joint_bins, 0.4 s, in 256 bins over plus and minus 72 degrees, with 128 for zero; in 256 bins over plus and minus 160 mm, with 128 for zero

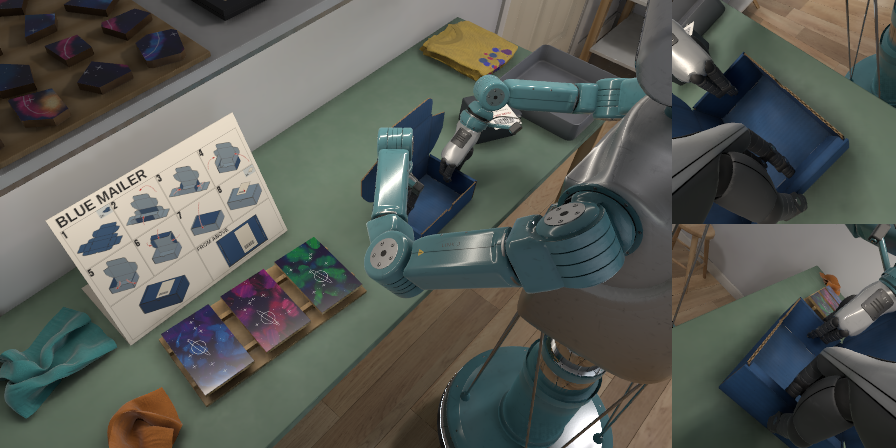R joints 42 31 -51 94 67 -69 -48, 449 -104 818, 7 -6 -100, 4 100 -6, 0, tips 14 39 124, 16 57 124, 6 46 62. L joints 54 20 -61 86 56 -89 -38, 458 105 831, 1 44 -90, 1 90 44, 9, tips 18 -33 125, 21 -70 128, 7 -44 70. Torso joints 322. Base. Camera -34 823 1856, 43 -46 -77, -72 -69 1

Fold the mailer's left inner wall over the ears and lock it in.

128 128 128 128 128 128 128 0 128 128 128 128 128 128 128 128 128 125 131 132 131 132 132 125 0 128 128 128 128 128 128 128 128 128 128 128 128 128
